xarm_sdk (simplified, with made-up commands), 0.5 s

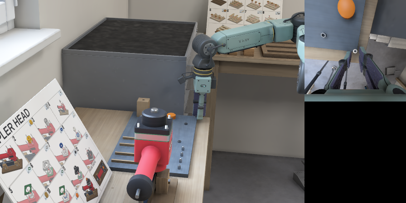R 485 -321 15, 0 -7 -100, -11 -99 7, 21. Base. Camera 842 1219 628, -11 -93 -34, -99 11 3
arm.set_servo_cartesian([484.5, -320.7, 14.9, 176.1, -0.2, -6.6])
arm.set_gripper_position(149)
base.move(0.0, 0.0, 0.0)

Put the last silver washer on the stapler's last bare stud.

arm.set_servo_cartesian([484.5, -320.8, 14.9, 176.1, -0.3, -6.6])
arm.set_gripper_position(66)
base.move(0.1, 0.0, 0.0)
